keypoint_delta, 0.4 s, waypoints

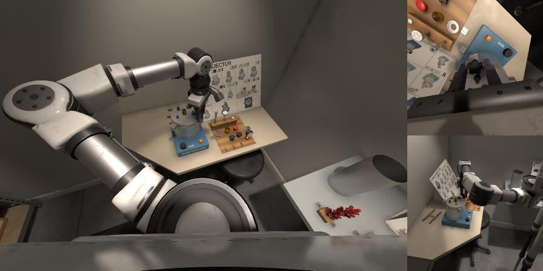R -14 434 421, 0 100 -1, -41 -1 -91, 37. Base. Head -1 55. Camera 622, 0 82 57, 100 0 0

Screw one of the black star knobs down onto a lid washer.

R500501500497499502505499498 B500500500 E500500
